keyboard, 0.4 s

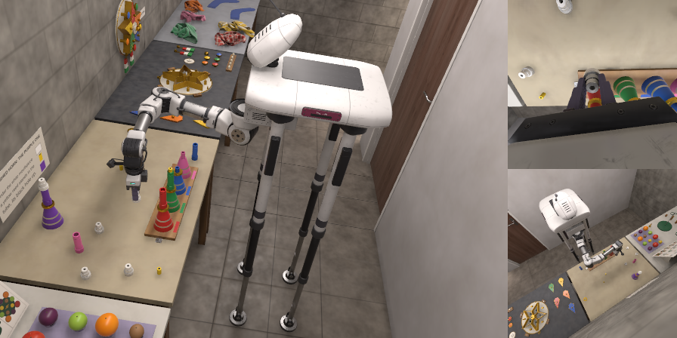R -311 1133 1154, -1 100 0, -10 0 100, 23. Base. Camera 1301, 8 63 77, 99 -12 0

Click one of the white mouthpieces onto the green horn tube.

> d41 r60 w52 e3 x10
